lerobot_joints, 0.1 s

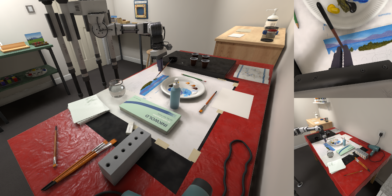R joints -56 86 83 105 98 92 126, 764 29 71, 15 0 -99, 8 -100 1, 5. Torso joints 526. Base. Camera 1239 -641 417, -55 61 -56, 76 64 -4
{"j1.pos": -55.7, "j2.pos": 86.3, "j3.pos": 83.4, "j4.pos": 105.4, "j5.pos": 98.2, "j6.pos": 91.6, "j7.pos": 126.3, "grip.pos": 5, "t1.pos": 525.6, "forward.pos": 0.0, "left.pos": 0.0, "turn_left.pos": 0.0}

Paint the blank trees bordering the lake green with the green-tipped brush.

{"j1.pos": -56.8, "j2.pos": 86.5, "j3.pos": 83.2, "j4.pos": 106.5, "j5.pos": 97.8, "j6.pos": 91.9, "j7.pos": 126.2, "grip.pos": 0, "t1.pos": 525.6, "forward.pos": 0.1, "left.pos": 0.0, "turn_left.pos": 0.0}
